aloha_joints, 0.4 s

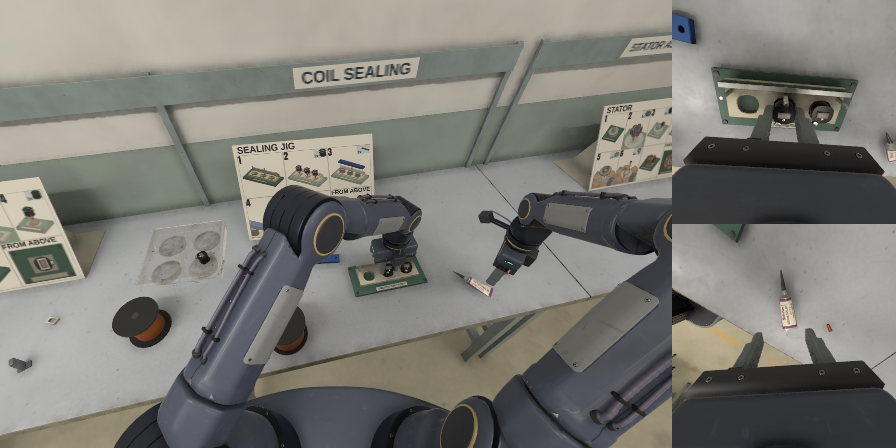R joints 29 29 4 95 -26 50 -62, 443 -415 107, 0 0 -100, 80 -60 0, 60. L joints -39 74 -4 63 -15 56 59, 492 -152 46, 0 -1 -100, 21 -98 1, 31. Torso joints 531. Base. Head 0 49. Camera 51 -3 742, 66 0 -75, 0 -100 0
[-0.680, 1.284, -0.062, 1.102, -0.256, 0.981, 1.037, 0.28, 0.498, 0.509, 0.070, 1.660, -0.459, 0.874, -1.081, 0.55, 0.531, 0.000, 0.000, 0.000, 0.000, 0.852]

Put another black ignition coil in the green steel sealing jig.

[-0.679, 1.290, -0.062, 1.100, -0.256, 0.980, 1.037, 0.26, 0.498, 0.509, 0.070, 1.660, -0.459, 0.874, -1.081, 0.55, 0.531, 0.000, 0.000, 0.000, -0.003, 0.851]
